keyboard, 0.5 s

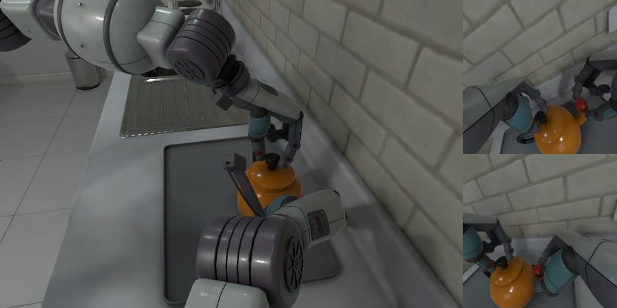R 99 402 356, -13 71 69, 98 0 18, 19, tips 21 31 153, 23 86 154, 8 54 93. L 77 370 466, 3 100 0, -95 3 -30, 2, tips 5 -41 154, 41 -72 155, 9 -56 87. Camera 520, -1 62 79, 100 1 0

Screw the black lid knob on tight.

R> x1 L> z16 thumb 20 11 1 index -19 -12 0
